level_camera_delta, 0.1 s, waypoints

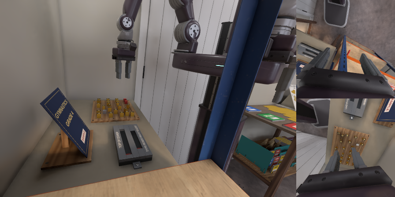R -109 103 640, 1 100 1, -73 1 -69, 39. L 261 55 322, 0 100 0, 60 0 -80, 94. Base. Camera 1166, 3 30 95, 99 -11 0

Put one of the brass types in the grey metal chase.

R478524474499524500489 L500500500501500500500 B500500501
